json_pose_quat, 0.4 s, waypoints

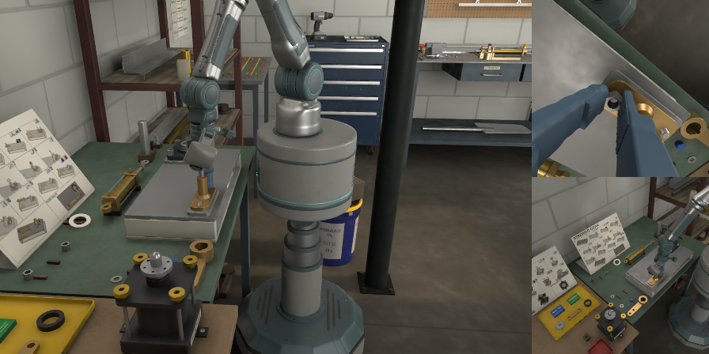R 256 393 929, -1 0 -100, -40 92 0, 18. Base. Camera -32 1458 1441, 11 -91 -41, -99 -12 0
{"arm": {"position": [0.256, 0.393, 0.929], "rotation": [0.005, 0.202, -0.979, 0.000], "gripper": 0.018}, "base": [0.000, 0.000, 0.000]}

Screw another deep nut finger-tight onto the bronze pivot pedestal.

{"arm": {"position": [0.263, 0.393, 0.928], "rotation": [0.000, -0.247, -0.969, 0.002], "gripper": 0.000}}
